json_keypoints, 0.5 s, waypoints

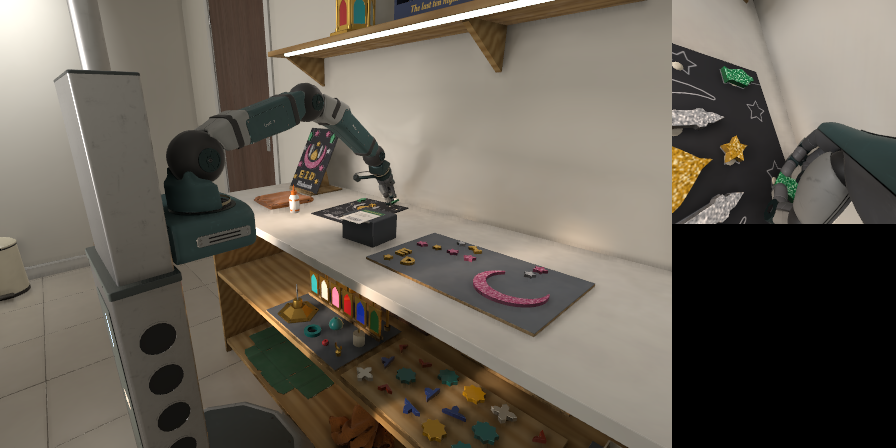R 810 103 9, 13 -25 -96, 88 48 -1, 4, tips 17 33 107, 18 59 108, 6 43 67. Base. Camera -206 -765 379, 61 72 -32, 76 -65 -2
{"arm": {"points": [794.0, 133.1, 124.1, 799.2, 97.3, 9.1, 820.0, 108.7, 8.9], "thumb": [17.5, 32.6, 106.6], "index": [18.1, 59.2, 108.1], "middle": [6.4, 43.4, 67.4]}, "base": [0.0, 0.0, 0.000]}

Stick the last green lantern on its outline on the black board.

{"arm": {"points": [793.9, 133.3, 118.9, 799.2, 97.4, 3.9, 820.2, 108.8, 3.8], "thumb": [17.5, 31.6, 106.5], "index": [18.1, 60.3, 107.9], "middle": [6.3, 43.5, 67.6]}}
